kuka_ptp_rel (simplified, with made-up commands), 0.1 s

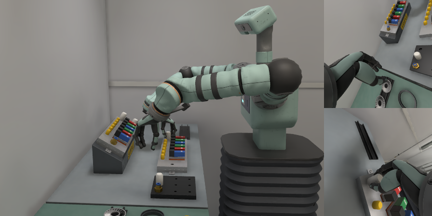R joints 83 46 -94 86 149 -125 -114, 420 -219 52, 0 0 -100, -84 -54 1, 19, tips 13 25 104, 19 56 105, 4 55 105. L joints 90 105 -93 108 128 -49 -5, 452 398 218, 0 0 -100, -86 51 0, 25, tips 13 -21 105, 18 -58 105, 3 -58 105. Torso joints 310. Base. Camera 343 1320 549, 7 -97 -22, -100 -7 0

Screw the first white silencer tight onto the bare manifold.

R: PTP_REL {A1 -0.87, A2 1.62, A3 0.50, A4 -1.57, A5 2.41, A6 4.19, A7 4.46}
R: GRIP(3.8)
R: SET_thumb({thumb_x -0.1, thumb_y -1.6, thumb_z 1.1})
R: SET_index({index_x 0.1, index_y 1.3, index_z 0.6})
R: SET_middle({middle_x -0.1, middle_y 1.0, middle_z 0.1})
L: GRIP(25.0)
